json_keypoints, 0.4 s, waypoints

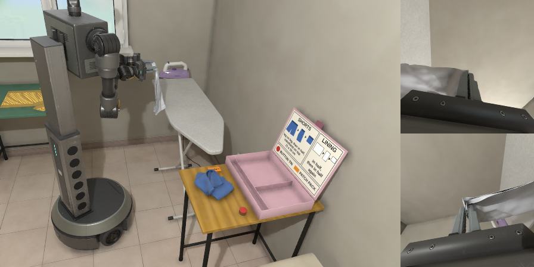R 482 -97 379, 99 -15 -1, -1 0 -100, 8. L 532 -4 384, 81 -58 0, 0 0 100, 2. Base. Camera -648 -1543 1049, 64 56 -53, 70 -71 9
{"right": {"points": [363.4, -79.4, 380.4, 482.2, -97.0, 393.2, 482.0, -97.1, 365.6]}, "left": {"points": [434.1, 66.1, 384.5, 531.7, -3.8, 395.5, 531.7, -3.7, 373.3]}, "base": [0.0, 0.0, 0.000]}

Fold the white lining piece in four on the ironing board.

{"right": {"points": [371.8, -83.8, 355.7, 490.6, -101.5, 367.6, 490.4, -101.5, 341.9]}, "left": {"points": [441.9, 62.0, 359.2, 539.7, -7.6, 369.3, 539.7, -7.5, 349.3]}, "base": [-0.1, 0.0, -0.001]}
